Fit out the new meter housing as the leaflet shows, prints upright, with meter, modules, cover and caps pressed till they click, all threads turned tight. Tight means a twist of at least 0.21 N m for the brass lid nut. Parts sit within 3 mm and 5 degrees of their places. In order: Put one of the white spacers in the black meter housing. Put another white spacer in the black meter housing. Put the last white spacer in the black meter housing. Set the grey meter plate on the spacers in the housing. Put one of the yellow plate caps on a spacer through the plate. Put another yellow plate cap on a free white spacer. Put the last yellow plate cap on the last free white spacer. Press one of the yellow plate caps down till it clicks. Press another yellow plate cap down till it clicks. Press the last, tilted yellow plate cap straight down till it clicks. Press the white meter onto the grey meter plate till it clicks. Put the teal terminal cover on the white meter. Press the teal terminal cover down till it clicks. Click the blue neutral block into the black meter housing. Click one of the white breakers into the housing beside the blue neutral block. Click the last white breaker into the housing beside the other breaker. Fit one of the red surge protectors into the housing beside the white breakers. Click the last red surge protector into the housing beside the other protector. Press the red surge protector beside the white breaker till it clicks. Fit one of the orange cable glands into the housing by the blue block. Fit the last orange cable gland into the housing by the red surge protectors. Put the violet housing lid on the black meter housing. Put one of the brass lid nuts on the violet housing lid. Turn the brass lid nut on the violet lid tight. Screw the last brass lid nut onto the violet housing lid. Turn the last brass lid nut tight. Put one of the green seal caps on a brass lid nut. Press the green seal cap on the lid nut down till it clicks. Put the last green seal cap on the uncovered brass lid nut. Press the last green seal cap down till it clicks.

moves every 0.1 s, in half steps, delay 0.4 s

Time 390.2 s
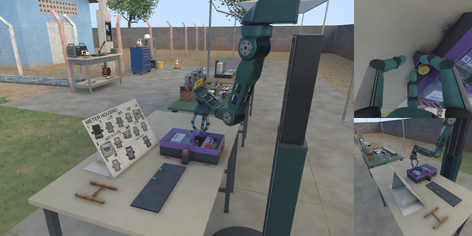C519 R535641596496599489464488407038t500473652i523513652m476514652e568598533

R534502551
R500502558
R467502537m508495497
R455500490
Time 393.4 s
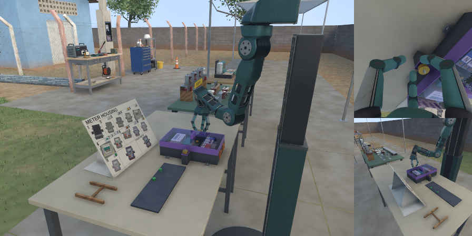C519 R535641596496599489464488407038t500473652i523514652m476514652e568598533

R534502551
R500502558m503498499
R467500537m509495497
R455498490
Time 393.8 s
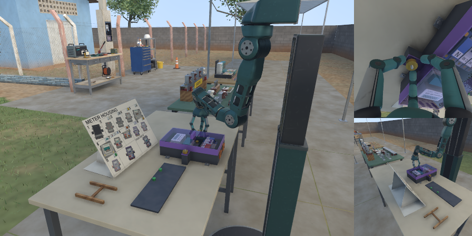C519 R537641587496599490464489407038t500473652i524514653m476514653e572599527

R466498449m501499500
R486498446
R506496471
R514498492
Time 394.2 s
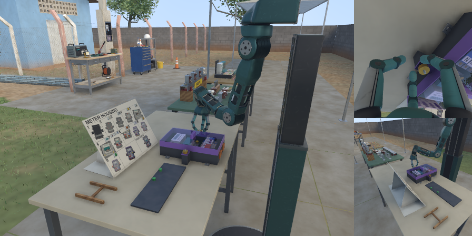C519 R535641596496599489464488407038t500473652i523514652m476514652e568598533

hold
hold
hold
hold
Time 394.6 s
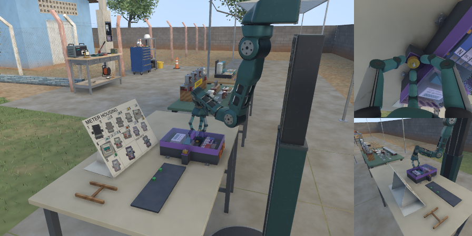C519 R534640587496599490464489407038t500473652i524514653m477514653e571599529

hold
R499500498
R499500498
hold
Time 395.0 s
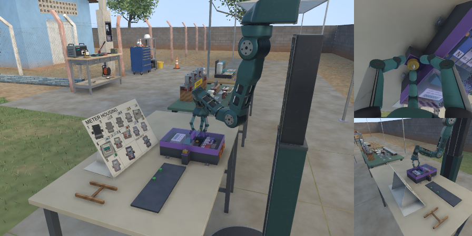C519 R535640588496599489464488407038t500473652i523514652m476514653e571599529

R500500500
hold
hold
R510502493
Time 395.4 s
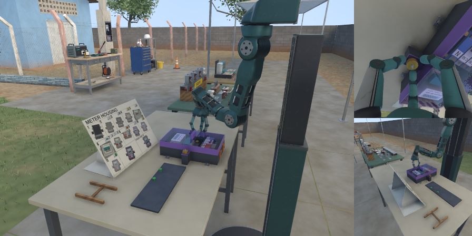C519 R534640588496599489464488407038t500473652i523514652m476514653e571599528

R522504491
R529502521
R524500551
R495500554m505497498
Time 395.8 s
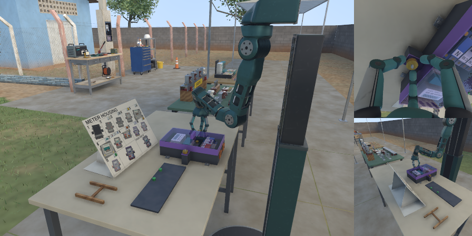C519 R535640587496599489464488407038t500473652i523514652m476514653e571599528

R465502531m509495497
R457500488
R471500450m501500500
R498498442
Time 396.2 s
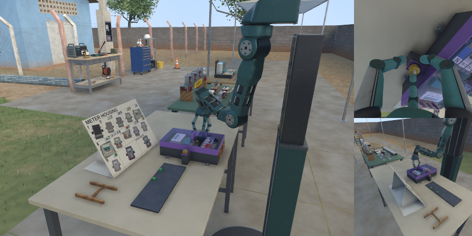C519 R539641593496599489464488407042t500473652i523514652m470517654e570598532

R532498466
R543500512
R530502554
R496502557
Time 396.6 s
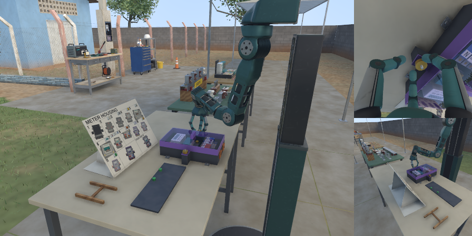C519 R533641589496599489465488407039t500473652i526515653m477513652e570599529

R466502533m508495498
R454498486
R470498446m501499500
R499500442
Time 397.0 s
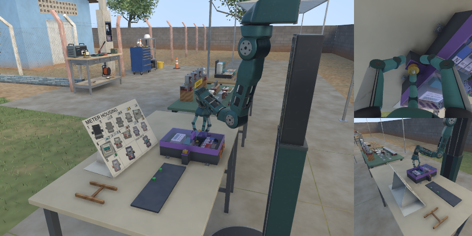C519 R539641593496599489464488407042t500473652i523514653m471517654e570598532

R532500468
R542500515
R530500554
R498500557
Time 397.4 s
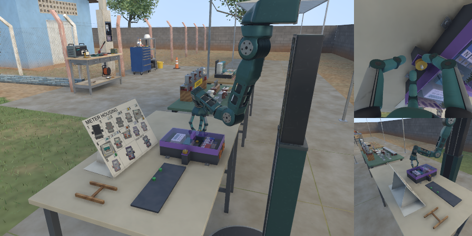C519 R533641589496599489465488407039t500473652i526515653m477513653e570599529

R466500533m508495497
R454500486
R470500446m501499499
R499500440
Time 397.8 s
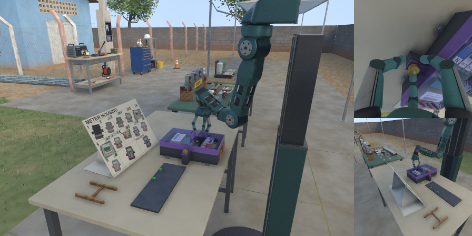C519 R539641593496599489464488407042t500473652i523514653m471517654e570598532

R532500468
R542500515
R530500554
R495502556
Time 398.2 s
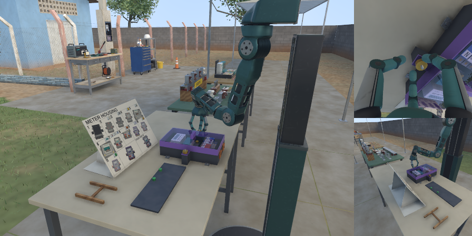C519 R533641589496599489465488407039t500473652i526515653m477513652e570599529

R465502531m508495498
R456498486
R470498448m501500500
R498500442
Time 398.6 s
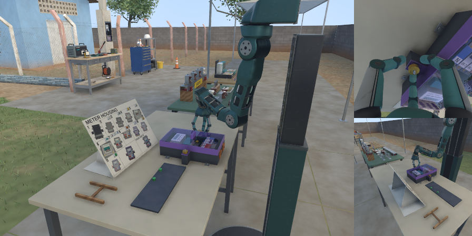C519 R539641593496599489464488407042t500473652i523514653m471517654e570598532

R532500468
R544500514
R530500552
R495500556
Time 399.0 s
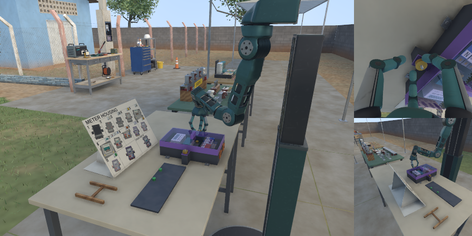C519 R533641589496599489465488407039t500473652i526515653m477513652e570599529

R466502533m508495498
R456500486
R470498446m501499500
R497498440i499499500
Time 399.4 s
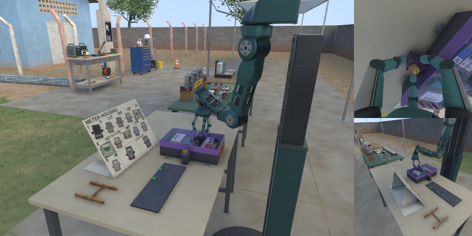C519 R539641593496599489464488407042t500473652i523514653m471517654e570598532

R532500468
R544502514
R530500554
R498500557
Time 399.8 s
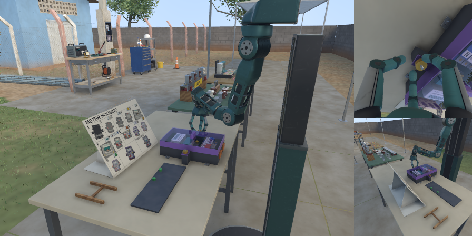C519 R533641589496599489465488407039t500473652i526515653m477513652e570599529

R466502533m508495498
R454500486
R468498447m501499500
R499500440i498499499
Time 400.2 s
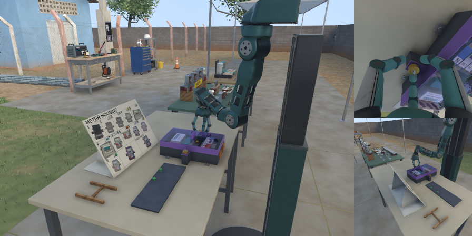C519 R539641593496599489464488407042t500473652i524514653m471517654e570598532

R532500468i495497498
R544500514i498499499
R530500554
R498502557m503498498
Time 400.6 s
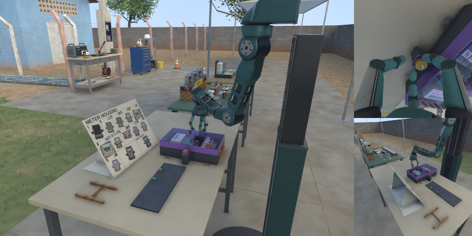C519 R533641589496599489465488407040t500473652i526515654m477513653e570599529

R466502533m508495497
R456500484
R470498446m501499500
R497498440
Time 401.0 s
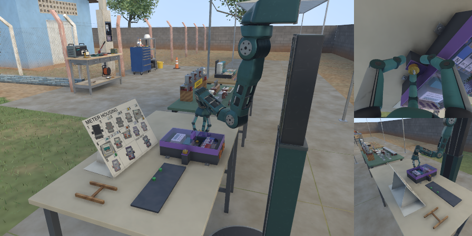C519 R539641593496599489464488407042t500473652i524514652m471517654e570598532

R532500468
R544502514
R530500554
R496502557
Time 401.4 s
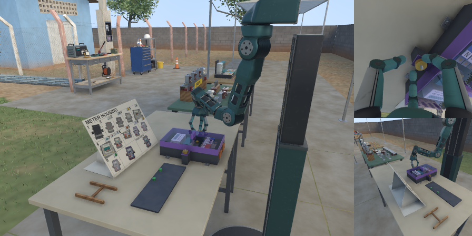C519 R533641589496599489465488407039t500473652i526515653m477513652e570599529

R465502535m508495497
R456498486m504498499
R468498447
R487498448m500500501
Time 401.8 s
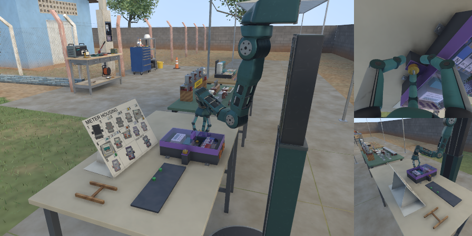C519 R539641593496599489465488407042t500473652i524514652m471517654e570598532

R509496474m499500500
R515498494
R507500502
hold
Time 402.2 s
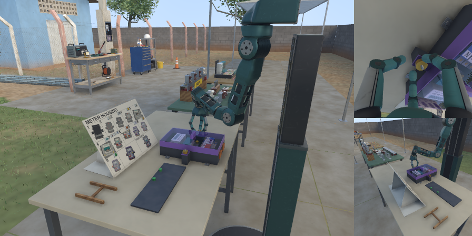C519 R533641589496599489465488407040t500473652i526515653m477513652e570599530

hold
R499498498500484500500
R498498499500470500500
R500500500500460500500
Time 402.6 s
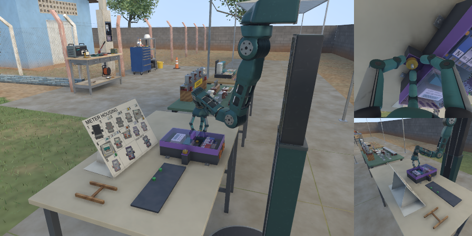C519 R534641588496599489464488407038t500473652i524514652m476514652e571599528

R501500502500458500500
R499502498500464500500
R498502494500476500500m498501501
R500500492500486500500m497502501
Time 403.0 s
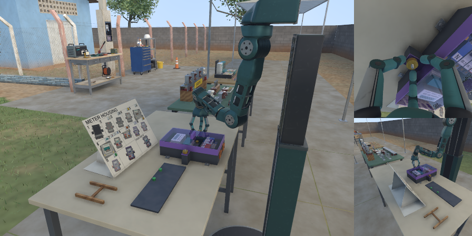C519 R534641588498599489478488403038t500473652i524514652m477513652e572599528

hold
R500502492m494503502
Rm493504502
Rt500503500i498499500m498501502
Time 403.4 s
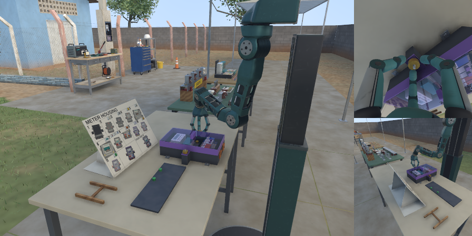C519 R534641589500599488500488401035t500473652i524514652m480512651e573599527

Rt500508500i493496500m504497501
Rt500512500i490494500m508496501
Rt500507500i491495500m504498500
Rt500501500i499500500m501500500
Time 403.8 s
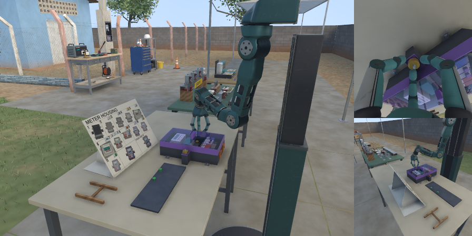C519 R534640589500599489501489401035t500473652i524514652m480512652e573600527

Rt500514492i484491490m517490489
Rt500527484i469482477m531482476
Rt500536476i460477464m540477463
R501500496499502498500t500534477
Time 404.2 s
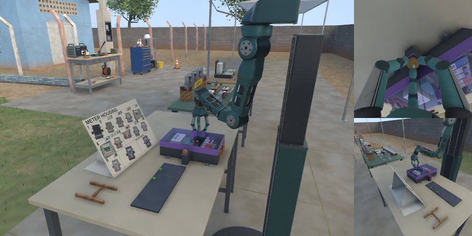C519 R534640588500599489502489401023t500480654i518510654m484509653e573600527

R503500495498516499500
R503500495498528501500i460477464m538478465
R503500495500526500500
R503498495500518500500
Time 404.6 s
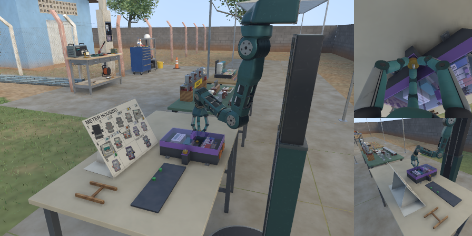C519 R534641588500599489502489401019t500482652i517510652m486508651e573600527

R503500495498514501500
R503500495498514499500
R503498495499514498500
R503500495500516500500
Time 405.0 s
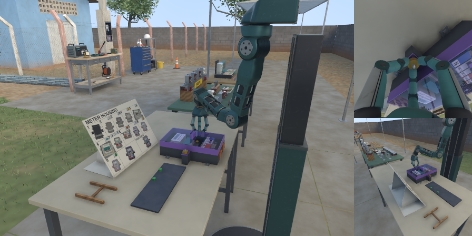C519 R534641588498599489487489402019t500482651i517510652m486508651e572599527

R503500495500524500500
R503498495498530501500
R503500495498526501500
R503500495499520498500
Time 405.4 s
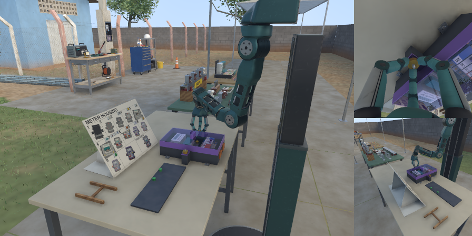C519 R534641588498599489477489403019t500482651i517510652m486508651e572599528

R502498493499516498500
R502498493500514500500
R503500495498512501500
R502500493498514501500
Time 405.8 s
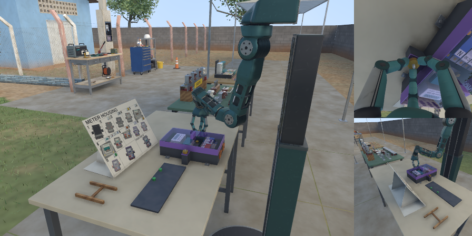C519 R534641588495599490461488409019t500483651i517510652m486508651e570599529

R502498493500524500500
R502498493500530500500
R502500493498522499500
hold
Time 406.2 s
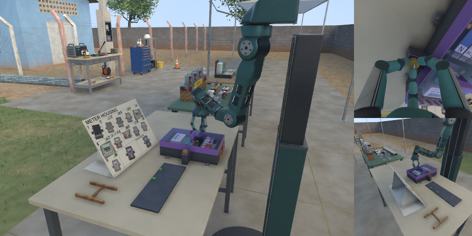C519 R534641588494599490452488413019t500482651i517510652m486508651e570599530

hold
R499498498500500500500
hold
hold
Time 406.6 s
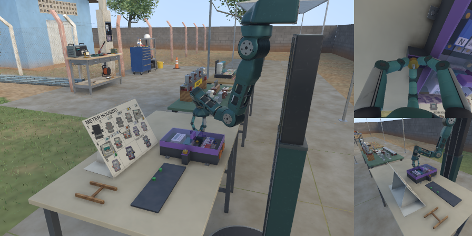C519 R534641588493599491440488421019t500482651i517510652m486508651e569598531

hold
R500500500500500500500
Rt500532479i460477463m538479466
hold
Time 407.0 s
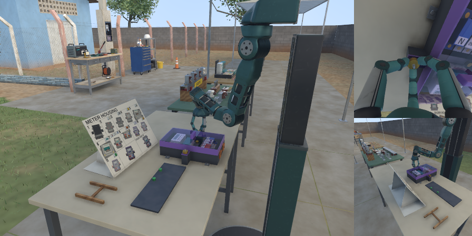C519 R534641588493599491440489421019t500482651i517510652m486508651e569598531

hold
Rt500530480i461478465m537480468
Rt500516492i478488487m520489488
Rt500499500i499500500m501500500
